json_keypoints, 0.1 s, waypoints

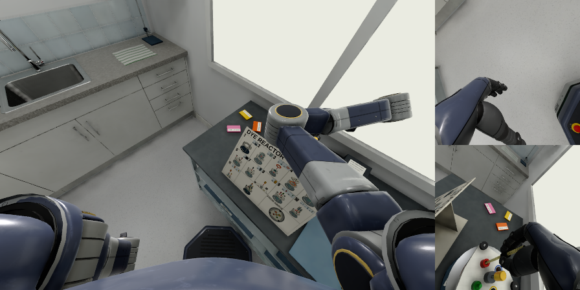R 518 -376 1090, 1 1 -100, 82 58 1, 5, tips 16 37 124, 23 57 125, 6 57 125, -10 43 56, -22 42 51. L 29 467 594, -38 -44 -81, -38 -72 57, 96, tips 15 12 123, 21 -106 124, 4 -106 125, -13 -107 122, -28 -104 102. Base. Camera 104 4 1570, 57 2 -82, 4 -100 0
{"right": {"points": [517.1, -376.3, 1210.3, 508.0, -383.0, 1090.2, 528.6, -368.4, 1090.5], "thumb": [15.9, 36.6, 124.1], "index": [23.2, 56.9, 124.8], "middle": [6.0, 57.0, 125.2], "ring": [-10.2, 43.1, 55.7], "little": [-22.1, 42.3, 50.7]}, "left": {"points": [74.9, 520.4, 691.4, 6.8, 425.4, 627.3, 51.0, 509.5, 560.7], "thumb": [15.1, 12.0, 123.1], "index": [21.1, -105.7, 124.2], "middle": [4.0, -106.2, 125.3], "ring": [-12.5, -106.9, 121.5], "little": [-28.1, -104.4, 102.2]}, "base": [0.0, 0.0, 0.000]}

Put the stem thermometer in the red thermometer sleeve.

{"right": {"points": [517.3, -376.0, 1181.8, 510.3, -381.1, 1061.7, 526.6, -369.6, 1061.9], "thumb": [15.0, 46.2, 121.0], "index": [22.5, 53.6, 123.6], "middle": [5.8, 50.4, 122.1], "ring": [-10.4, 43.4, 55.6], "little": [-21.6, 41.8, 51.0]}, "left": {"points": [74.9, 520.8, 691.3, 7.0, 425.3, 627.8, 50.6, 509.3, 560.7]}, "base": [0.0, -0.1, -0.001]}
